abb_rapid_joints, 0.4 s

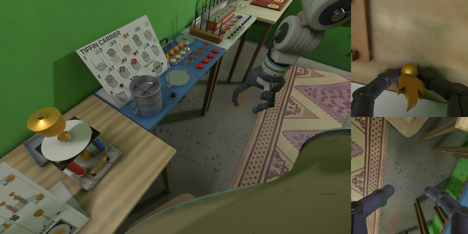R joints 133 77 -124 134 -84 10 107, 270 -402 221, 6 7 -100, 79 61 9, 45, tips 0 -31 146, 0 31 147. L joints 86 49 -125 72 -51 8 -113, 397 465 16, 0 0 -100, 64 -76 0, 20, tips 0 18 145, 0 -18 146. Torso joints 513. Base. Camera 84 -35 623, 52 -28 -81, -48 -88 0
T_ROB_R: MoveAbsJ [132.9,77.3,-123.8,134.1,-84.2,10.5,107.3], vmax, fine, tool0;
T_ROB_R: g_MoveTo 44.9;
T_ROB_R: Set_thumb [0.0,-31.0,146.0];
T_ROB_R: Set_index [0.0,30.6,147.0];
T_ROB_L: MoveAbsJ [85.9,48.9,-125.5,71.6,-51.1,8.1,-113.1], vmax, fine, tool0;
T_ROB_L: g_MoveTo 19.7;
T_ROB_L: Set_thumb [0.0,18.5,145.3];
T_ROB_L: Set_index [0.0,-17.8,145.5];
Set_torso [512.8];
Set_base [0.0,0.0,0.0];

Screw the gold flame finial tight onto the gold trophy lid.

T_ROB_R: MoveAbsJ [132.9,77.4,-123.8,134.2,-84.2,10.5,107.3], vmax, fine, tool0;
T_ROB_R: g_MoveTo 45.1;
T_ROB_R: Set_thumb [0.0,-30.9,146.0];
T_ROB_R: Set_index [0.0,30.6,146.9];
T_ROB_L: MoveAbsJ [95.0,53.0,-124.4,79.4,-59.4,7.7,-112.1], vmax, fine, tool0;
T_ROB_L: g_MoveTo 4.9;
T_ROB_L: Set_thumb [0.0,2.4,139.2];
T_ROB_L: Set_index [0.0,5.6,134.9];
